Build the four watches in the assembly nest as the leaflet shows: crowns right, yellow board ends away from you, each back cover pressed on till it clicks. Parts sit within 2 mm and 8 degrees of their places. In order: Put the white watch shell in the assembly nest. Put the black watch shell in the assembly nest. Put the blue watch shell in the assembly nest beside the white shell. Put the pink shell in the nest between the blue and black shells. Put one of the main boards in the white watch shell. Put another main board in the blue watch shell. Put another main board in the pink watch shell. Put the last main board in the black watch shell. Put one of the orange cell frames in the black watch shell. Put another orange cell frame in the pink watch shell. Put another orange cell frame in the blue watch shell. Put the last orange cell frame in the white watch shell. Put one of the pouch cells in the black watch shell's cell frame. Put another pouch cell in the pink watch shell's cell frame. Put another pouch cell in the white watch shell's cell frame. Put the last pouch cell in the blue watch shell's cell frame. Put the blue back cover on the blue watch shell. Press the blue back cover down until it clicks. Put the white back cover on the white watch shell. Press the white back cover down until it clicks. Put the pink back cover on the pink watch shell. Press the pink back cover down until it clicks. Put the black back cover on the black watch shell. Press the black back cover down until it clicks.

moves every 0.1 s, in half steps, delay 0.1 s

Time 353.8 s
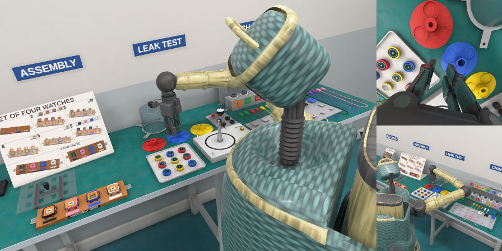C529 R468652515500600500556499583026e581615547

R496498498
R496498498
R496498498
hold
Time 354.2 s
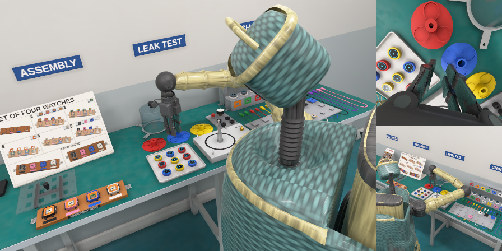C529 R467652515500600500556499583026e580615547

hold
hold
R502500501 B500500498
B500500490
B500500479
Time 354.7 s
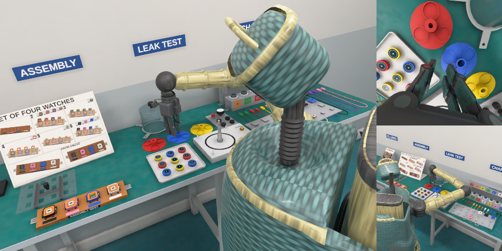C529 R470652517501600501558499582026e582615547

B500500467
R503498499 B500500457
B500500447
R502498501 B500500439
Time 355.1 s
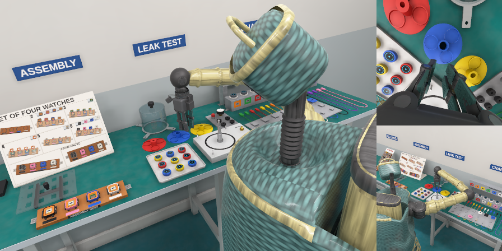C529 R489652526501600500567499574026e605615542

B500500432
B500500427
R501500498 B500500424
B500500422
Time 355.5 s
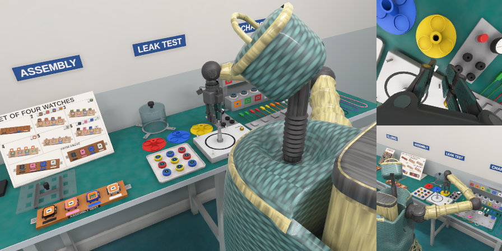C529 R526652536501600500581499558026e643615527

B500500422
B500500423
B500500427
B500500432
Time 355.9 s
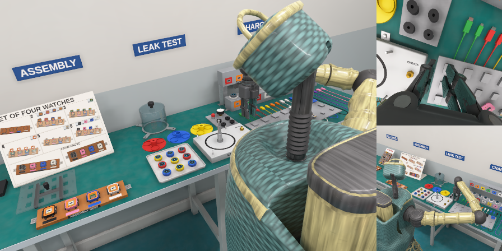C529 R567652538500600500593500538026e679615503

B500500438
R498498499 B500500446
B500500456
B500500466
